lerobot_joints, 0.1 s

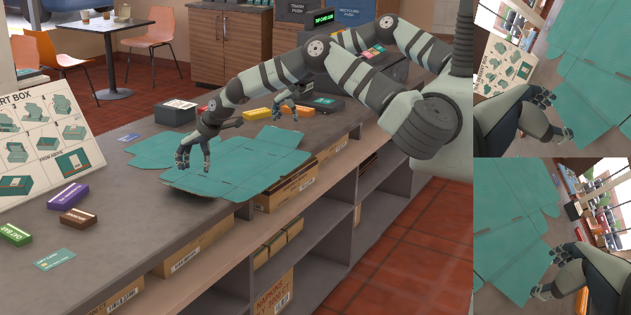R joints 117 17 34 68 40 -10 -37, 660 -246 1035, -10 -18 -98, 99 1 -10, 61, tips 13 4 105, 22 81 105, 3 75 105, -10 75 102. L joints 119 -14 -28 71 -20 -16 15, 663 245 1034, -9 17 -98, -100 -1 9, 58, tips 13 -4 104, 22 -75 105, 3 -75 105, -10 -75 102. Torso joints 817. Base. Camera -232 1320 1654, 53 -75 -39, -82 -57 -2
{"right_j1.pos": 116.8, "right_j2.pos": 17.0, "right_j3.pos": 34.0, "right_j4.pos": 67.9, "right_j5.pos": 40.4, "right_j6.pos": -9.8, "right_j7.pos": -36.8, "right_grip.pos": 76, "right_thumb_x.pos": 12.8, "right_thumb_y.pos": 3.9, "right_thumb_z.pos": 104.9, "right_index_x.pos": 21.9, "right_index_y.pos": 80.6, "right_index_z.pos": 104.9, "right_middle_x.pos": 3.4, "right_middle_y.pos": 74.7, "right_middle_z.pos": 105.2, "right_ring_x.pos": -10.4, "right_ring_y.pos": 75.4, "right_ring_z.pos": 102.2, "left_j1.pos": 118.7, "left_j2.pos": -13.8, "left_j3.pos": -28.1, "left_j4.pos": 71.3, "left_j5.pos": -20.0, "left_j6.pos": -16.0, "left_j7.pos": 15.1, "left_grip.pos": 72, "left_thumb_x.pos": 12.9, "left_thumb_y.pos": -4.2, "left_thumb_z.pos": 104.3, "left_index_x.pos": 21.9, "left_index_y.pos": -75.0, "left_index_z.pos": 105.2, "left_middle_x.pos": 3.4, "left_middle_y.pos": -74.6, "left_middle_z.pos": 105.4, "left_ring_x.pos": -10.4, "left_ring_y.pos": -75.4, "left_ring_z.pos": 102.1, "t1.pos": 817.1, "forward.pos": 0.0, "left.pos": 0.0, "turn_left.pos": 0.0}

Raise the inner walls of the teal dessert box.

{"right_j1.pos": 119.3, "right_j2.pos": 21.4, "right_j3.pos": 33.3, "right_j4.pos": 72.5, "right_j5.pos": 34.7, "right_j6.pos": -7.2, "right_j7.pos": -43.5, "right_grip.pos": 75, "right_thumb_x.pos": 12.9, "right_thumb_y.pos": 3.7, "right_thumb_z.pos": 104.9, "right_index_x.pos": 19.2, "right_index_y.pos": 77.2, "right_index_z.pos": 104.9, "right_middle_x.pos": 3.5, "right_middle_y.pos": 74.5, "right_middle_z.pos": 105.2, "right_ring_x.pos": -10.4, "right_ring_y.pos": 75.2, "right_ring_z.pos": 102.2, "left_j1.pos": 120.6, "left_j2.pos": -12.6, "left_j3.pos": -29.6, "left_j4.pos": 74.4, "left_j5.pos": -24.4, "left_j6.pos": -9.6, "left_j7.pos": 7.8, "left_grip.pos": 73, "left_thumb_x.pos": 13.0, "left_thumb_y.pos": -4.1, "left_thumb_z.pos": 104.3, "left_index_x.pos": 19.2, "left_index_y.pos": -75.1, "left_index_z.pos": 105.2, "left_middle_x.pos": 3.5, "left_middle_y.pos": -74.8, "left_middle_z.pos": 105.0, "left_ring_x.pos": -10.4, "left_ring_y.pos": -75.2, "left_ring_z.pos": 102.1, "t1.pos": 817.1, "forward.pos": 0.1, "left.pos": 0.1, "turn_left.pos": 0.0}
